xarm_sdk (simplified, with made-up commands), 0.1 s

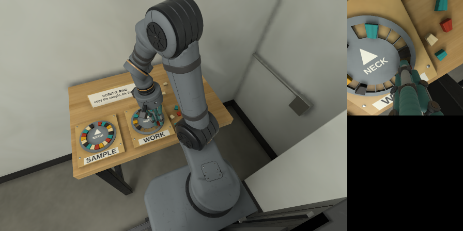R 407 59 38, -12 -10 -99, 22 -97 7, 17. Base. Head -22 56. Camera 6 143 681, 52 -21 -83, -37 -93 0
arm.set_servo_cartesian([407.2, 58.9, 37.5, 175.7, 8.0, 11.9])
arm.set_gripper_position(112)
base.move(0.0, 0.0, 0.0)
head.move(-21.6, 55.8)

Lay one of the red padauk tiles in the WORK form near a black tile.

arm.set_servo_cartesian([408.9, 60.4, 36.5, 176.6, 5.6, 12.0])
arm.set_gripper_position(75)
head.move(-21.5, 55.7)
